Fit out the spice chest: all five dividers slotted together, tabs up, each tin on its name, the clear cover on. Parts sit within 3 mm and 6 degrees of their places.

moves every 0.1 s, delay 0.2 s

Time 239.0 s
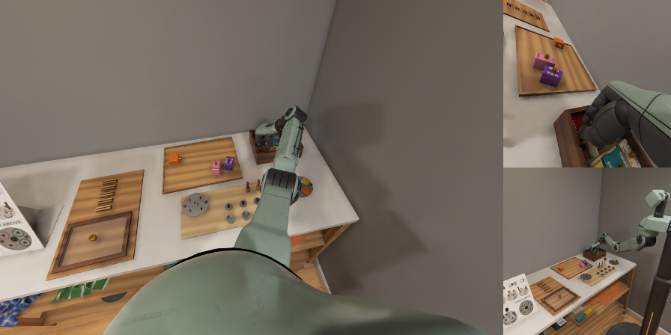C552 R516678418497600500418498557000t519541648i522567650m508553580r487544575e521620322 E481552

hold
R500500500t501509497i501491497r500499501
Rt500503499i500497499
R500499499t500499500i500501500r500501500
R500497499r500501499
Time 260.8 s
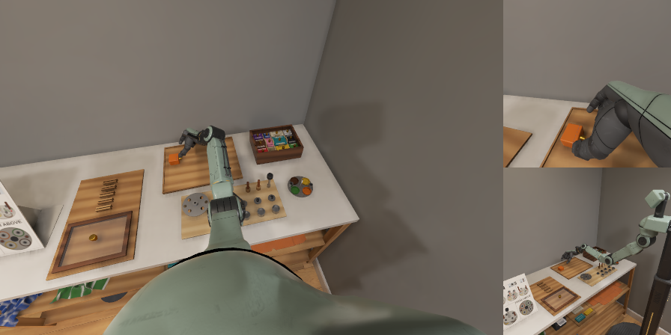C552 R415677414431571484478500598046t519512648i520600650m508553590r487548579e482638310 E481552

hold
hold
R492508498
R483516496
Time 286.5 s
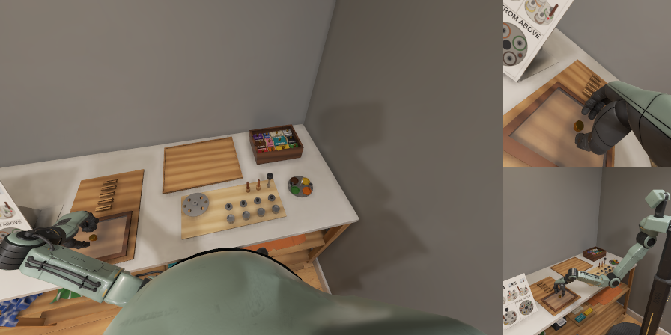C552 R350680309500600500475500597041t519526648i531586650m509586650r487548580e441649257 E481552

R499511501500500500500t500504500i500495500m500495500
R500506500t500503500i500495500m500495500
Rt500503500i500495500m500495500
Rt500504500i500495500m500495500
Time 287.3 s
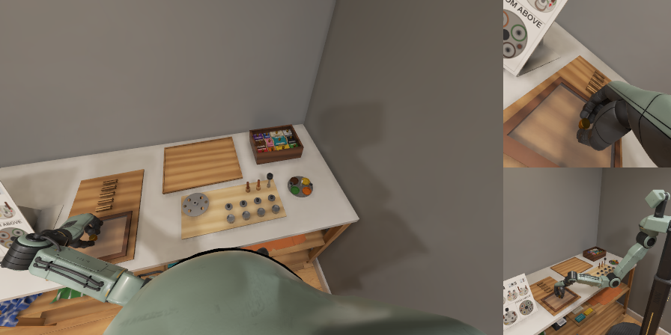C552 R350687310500600500476500597019t520535649i531574650m509574650r487548580e441650257 E481552

Rt500505499i499496499m499498499r500500499
Rt501515496i499492498m499495497r500500497
Rt502519494i499491497m499494496r500500496
hold
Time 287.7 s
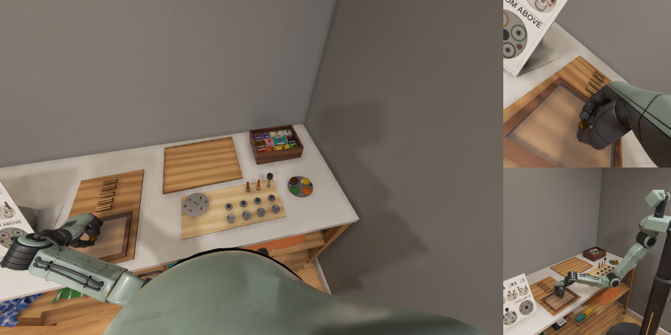C552 R350687310500600500476500597014t520537649i531571650m508570649r487548578e441650257 E481552

Rt501518495i498490497m500493498r500500496
Rt501518495i498489497m500493498
Rr500500497
Rt501519494r500501497
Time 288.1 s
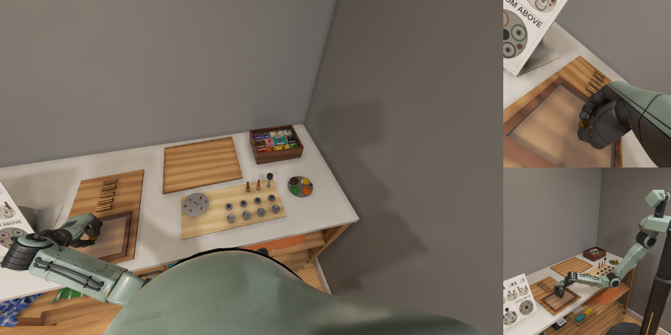C552 R350687310500600500476500597013t520538648i531571650m508570649r487548574e441650257 E481552

Rt502520494i497489496r500501497
Rr500498502
Rr500498502
Rr500498502
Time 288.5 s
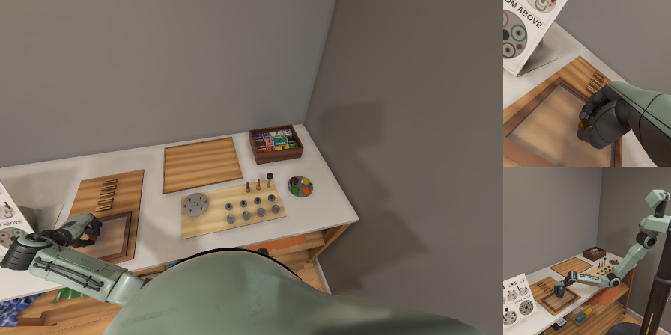C552 R350687310500600500476500597013t520538648i531571650m508570649r487549571e441650257 E481552

Ri498488496r500498502
Rm500493497
Rr500498502
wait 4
R500485500
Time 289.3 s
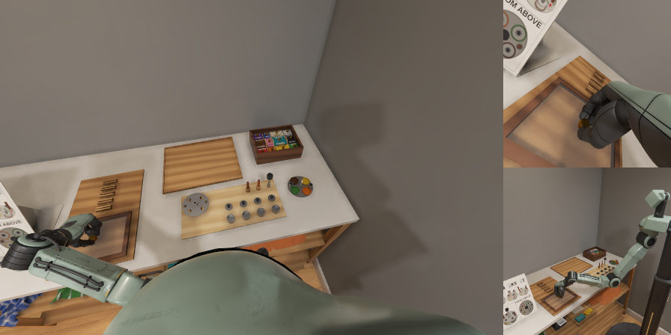C552 R350687310500600500476500597013t520538649i531571650m508570649r487544576e441650257 E481552

R500467500
R499450500
R503443502
R515448510
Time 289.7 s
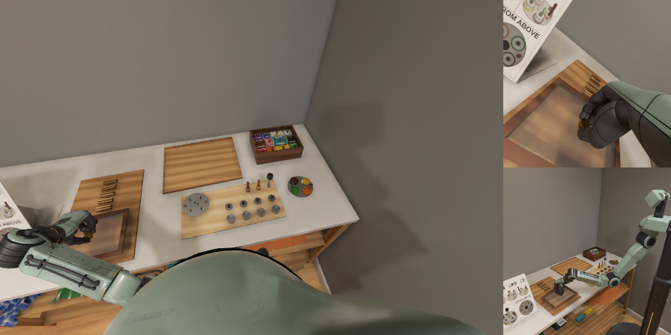C552 R350674309500600500476500597013t520538649i531571650m508570649r487544576e439648257 E481552

R529460519
R541478528
R549492534
R553499536
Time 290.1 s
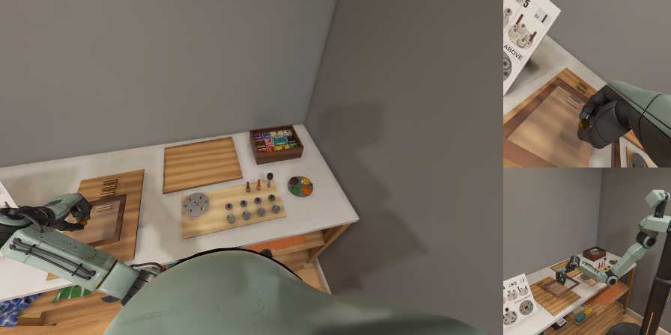C552 R361657317500600500476500597013t520538649i531571650m508570649r487544576e440647262 E481552

R553500535
R552500534
R552499534500501499500
R552499535
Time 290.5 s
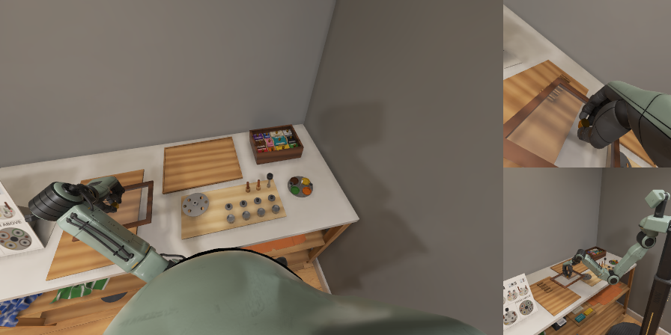C552 R387657334500600499476501597013t520538649i531571650m508570649r487544576e453653268 E481552

R552500535
R552500535501501500500
R552500534
R552499534
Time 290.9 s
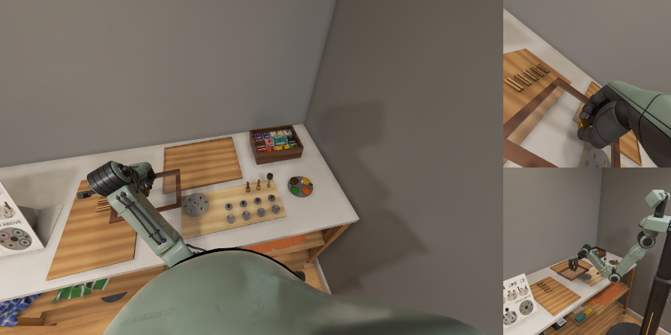C552 R408658348500600499477501597013t520538649i531571650m508570649r487544576e465657273 E481552

R552499534
R552499534
R551499535
R552500535
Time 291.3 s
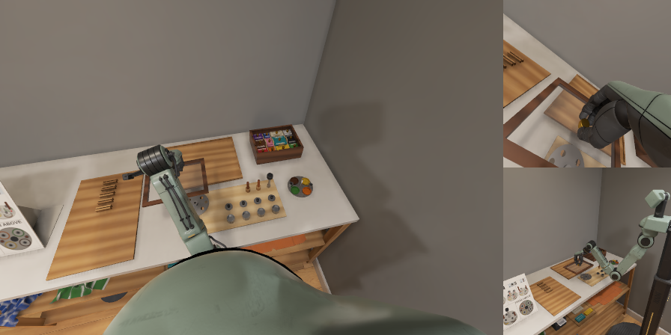C552 R434658365500600500477500597013t520538649i531571650m508570649r487544576e475657279 E481552

R552500534500501499500
R551499534
R551499534
R552499534
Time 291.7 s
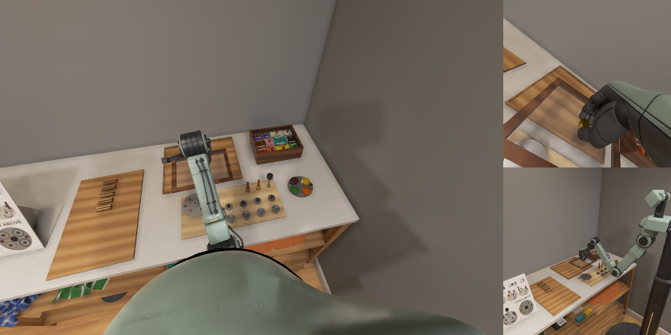C552 R454658379500600499477501597013t520538649i531571650m508570649r487544576e484655287 E481552

R552498534501501500500
R552499534
R551500534
R551499534
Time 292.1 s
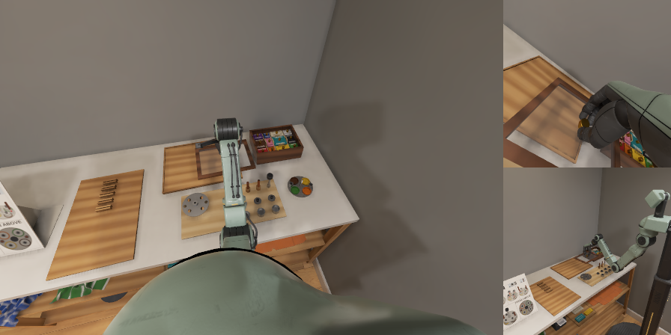C552 R477658394500600499478501598013t520538649i531571650m508570649r487544576e493651296 E481552

R551499534
R552499535
R552499535
R551498534501501500500
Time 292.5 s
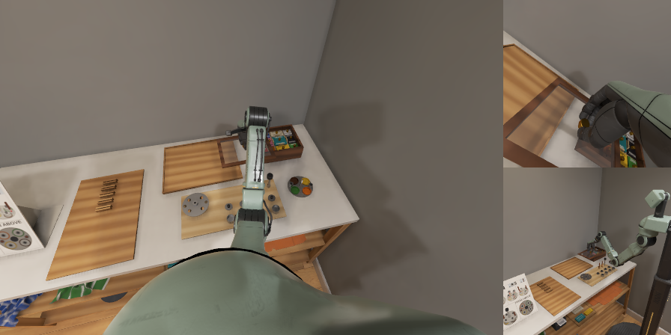C552 R503658411500600499478501598013t520538649i531571650m508570649r487544576e504642307 E481552

R550499533
R547499531
R543498529
R537499526
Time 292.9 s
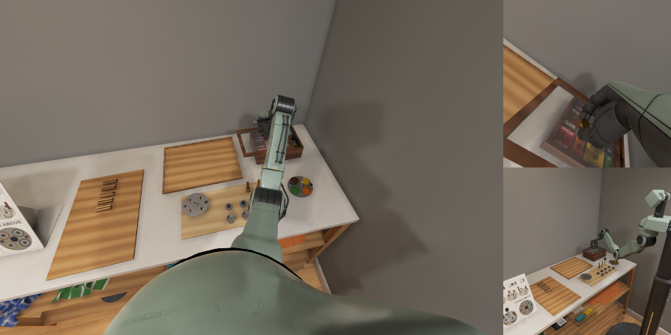C552 R523658424499600499478501598013t520538649i531571650m508570649r487544576e516629317 E481552

R530501522
R526503519
R522506516
R514513511
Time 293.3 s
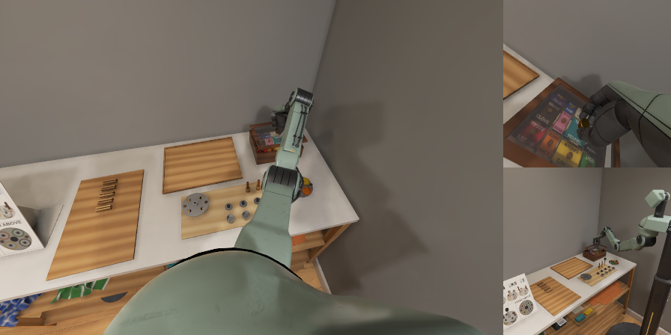C552 R538659434499600499479501598013t520538649i531571650m508570649r487544576e524615325 E481552

R507516506501501499500
R501509502
hold
hold
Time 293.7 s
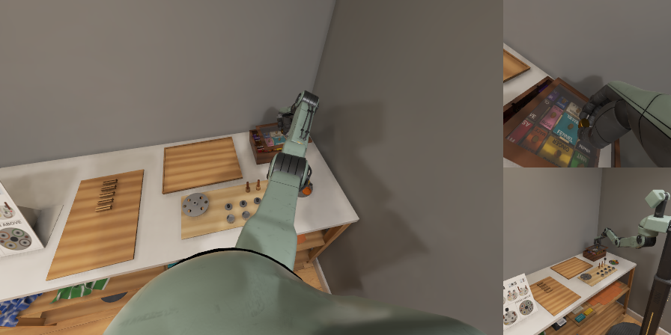C552 R543665437500600499479501598013t520538649i531571650m508570649r487544576e527609327 E481552

hold
hold
R494500499
R487500498501501500500
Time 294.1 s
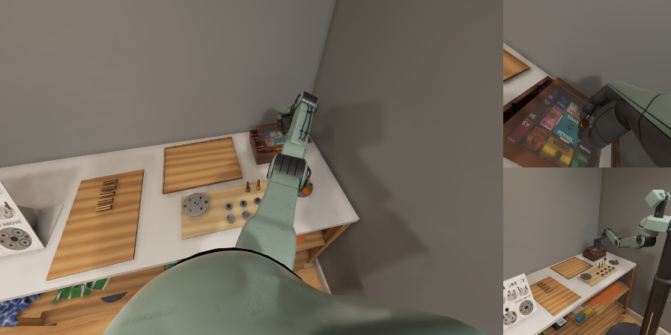C552 R542665437500600500479500598013t520538649i531571650m508570649r487544576e526610327 E481552

R484501497
R484502497499501499500
R488503498
R493504498499500499500
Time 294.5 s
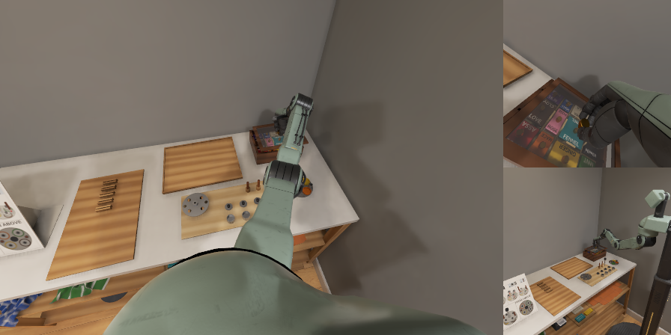C552 R535666436501600500481501598013t520538649i531571650m508570649r487544576e523615325 E481552

R497505499
R498505500
R498503501
R497501501
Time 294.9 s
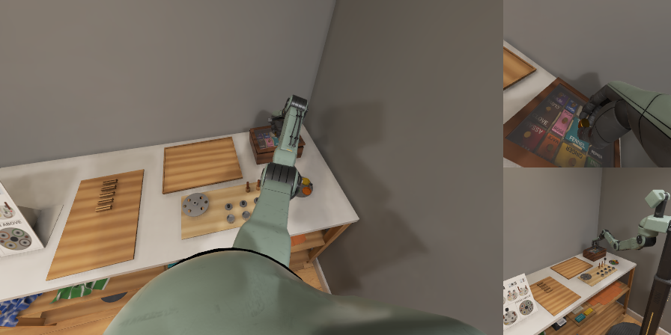C552 R534668436502600499481501598013t520538649i531571650m508570649r487544576e521617325 E481552

R496499502
R496499502
R498500501501500501500
R499501500502500502500
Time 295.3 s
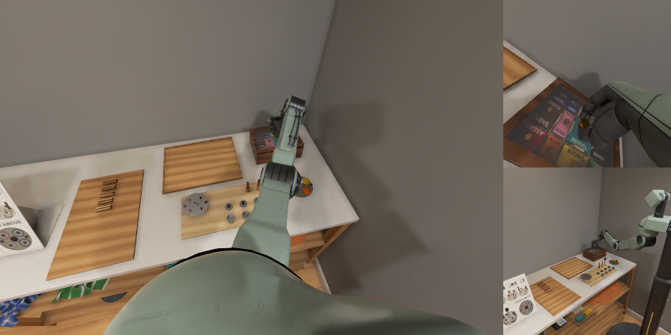C552 R533669436502600499481502598013t520538649i531571650m508569649r487544576e520616325 E481552

R500501500502500502500
R501501500
R501500499501500501500
R502500499
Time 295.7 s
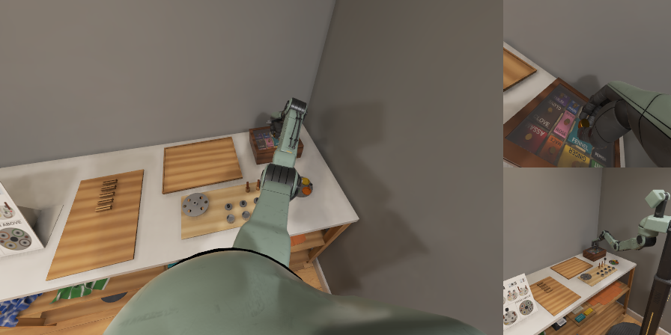C552 R533670436499600501481499598013t520537649i531571650m508569649r487544576e521617324 E481552

hold
hold
hold
hold
